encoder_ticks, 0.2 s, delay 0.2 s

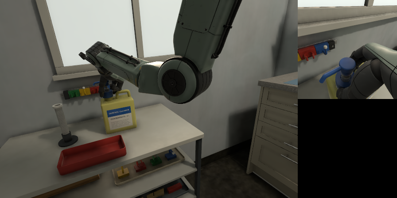R joints -7 12 96 -34 -75 91, 693 -27 214, 48 14 -87, 27 -96 0, 53, tips 20 19 149, 31 92 150, 8 92 150, -13 49 79. Torso joints 814. Camera 2 300 414, 71 -62 -33, -68 -73 -8
1969,2181,3136,1666,1193,3084,53,20,19,149,31,92,150,8,92,150,-13,49,79,814

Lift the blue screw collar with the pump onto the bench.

2010,2159,3166,1756,1260,2944,49,20,18,149,31,85,150,9,89,150,-13,49,79,814
